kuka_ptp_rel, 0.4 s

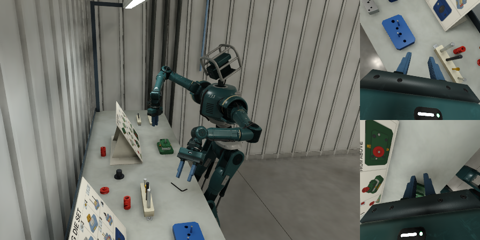R joints 119 36 -125 108 -72 67 122, 433 -159 120, 0 1 -100, -87 -50 -1, 19. L joints 77 76 -70 81 -122 68 46, 541 613 179, 49 41 -77, 63 -78 -2, 44. Torso joints 425. Base. Camera 968 1523 817, -37 -86 -35, -92 38 6

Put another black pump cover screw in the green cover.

R: PTP_REL {A1 -0.65, A2 14.37, A3 1.28, A4 -0.34, A5 -4.22, A6 6.53, A7 -27.73}
R: GRIP(22.3)
